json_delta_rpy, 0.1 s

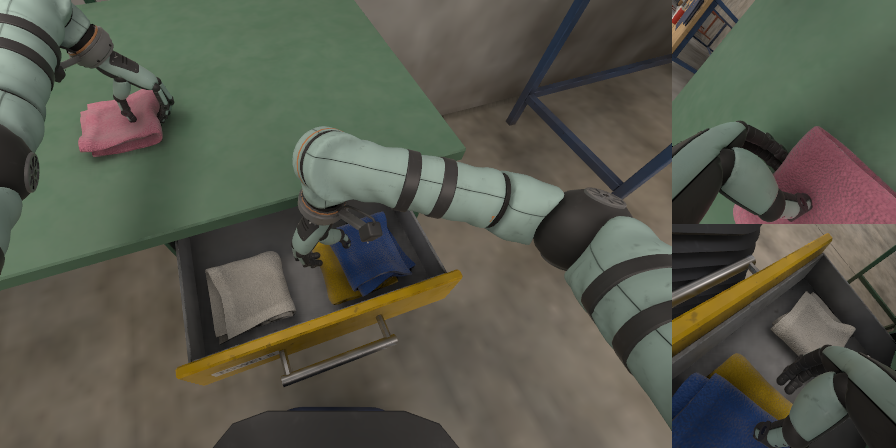R 437 10 765, 15 -42 -89, -30 84 -45, 43, tips 13 12 104, 18 67 105, 3 67 105. L 677 349 840, -10 24 -97, -35 90 26, 33, tips 13 -16 105, 17 -61 105, 3 -62 105. Base. Head 0 45. Camera 197 2 1253, 52 0 -86, 0 -100 0

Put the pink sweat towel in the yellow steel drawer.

{"right": {"position": {"x": -0.7, "y": 1.2, "z": 10.2}, "rotation": {"roll": 1.3, "pitch": 0.3, "yaw": -0.5}}, "left": {"position": {"x": -0.8, "y": 0.3, "z": -0.4}, "grip": 0.32, "thumb": {"thumb_x": 0.1, "thumb_y": -1.1, "thumb_z": 0.1}, "index": {"index_x": 0.0, "index_y": 1.7, "index_z": 0.0}, "middle": {"middle_x": 0.0, "middle_y": 1.7, "middle_z": 0.0}}}
